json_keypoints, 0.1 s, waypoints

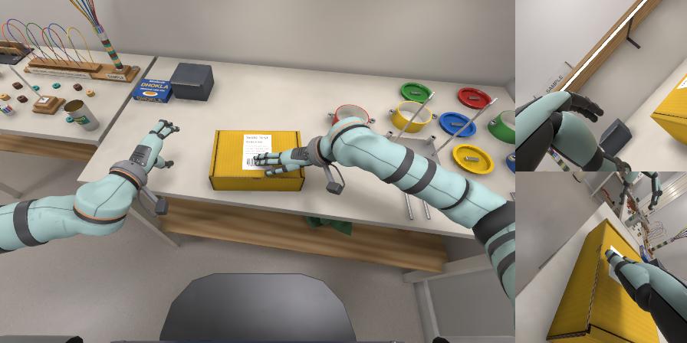R 422 -79 57, 10 -1 -100, 34 94 3, 26, tips 46 87 62, 23 121 81, 7 131 83. L 445 201 140, 65 -16 -74, -72 18 -67, 69, tips 12 2 104, 17 -80 105, 4 -80 105. Base. Head 0 52. Camera 119 1 552, 53 0 -85, 0 -100 0
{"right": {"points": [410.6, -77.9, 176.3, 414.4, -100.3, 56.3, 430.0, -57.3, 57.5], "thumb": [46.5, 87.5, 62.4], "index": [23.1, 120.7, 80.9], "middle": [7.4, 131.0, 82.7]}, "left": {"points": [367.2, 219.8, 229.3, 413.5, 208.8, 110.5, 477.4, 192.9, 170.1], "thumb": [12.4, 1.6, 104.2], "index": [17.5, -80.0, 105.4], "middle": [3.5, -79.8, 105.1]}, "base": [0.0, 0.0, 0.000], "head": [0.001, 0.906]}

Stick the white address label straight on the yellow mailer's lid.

{"right": {"points": [418.4, -77.0, 171.8, 423.2, -96.2, 52.4, 434.0, -67.4, 52.2], "thumb": [46.6, 87.2, 62.6], "index": [21.8, 117.8, 84.1], "middle": [3.0, 121.7, 92.8]}, "left": {"points": [367.9, 219.2, 229.2, 414.3, 208.2, 110.6, 477.9, 192.3, 169.7], "thumb": [12.5, 0.9, 104.2], "index": [17.4, -79.2, 105.2], "middle": [3.6, -79.4, 105.0]}, "base": [-0.1, -0.1, -0.001]}
